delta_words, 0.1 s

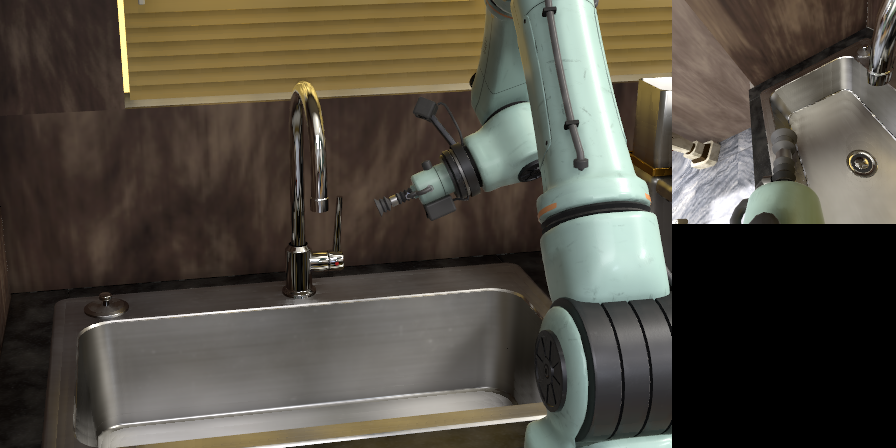R 50 466 1329, -92 38 -12, -5 19 98, 40. Camera 1595, 0 34 94, 100 1 0

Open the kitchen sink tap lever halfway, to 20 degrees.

R right 6 down 7 away 40 tipnear 4 cw 8 tipright 1
